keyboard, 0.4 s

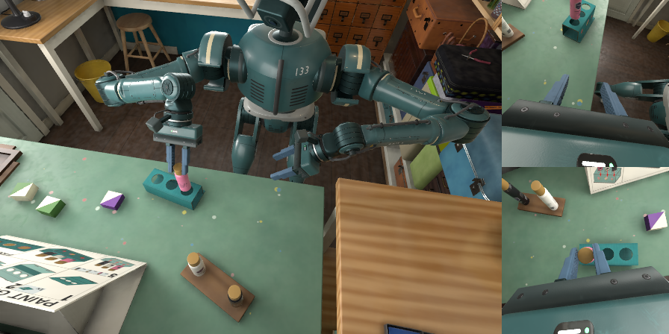R -187 564 409, -10 85 -52, -98 1 20, 27. L 77 593 440, -74 67 10, 14 1 99, 60. Base. Camera 725, 1 81 59, 100 -1 0

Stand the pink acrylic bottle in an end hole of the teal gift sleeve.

R> f31 s2 i1 x10
